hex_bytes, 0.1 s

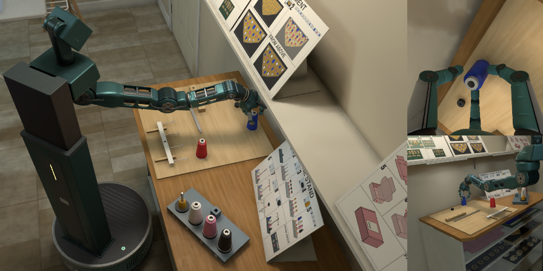R 284 1354 1367, 30 95 10, -89 32 -32, 54, tips 0 -35 153, 31 18 153, -30 17 152. Base. Camera 1440, 3 74 67, 100 -4 0

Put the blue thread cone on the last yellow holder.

800800800800800800A25800800800800800800800800800800800800
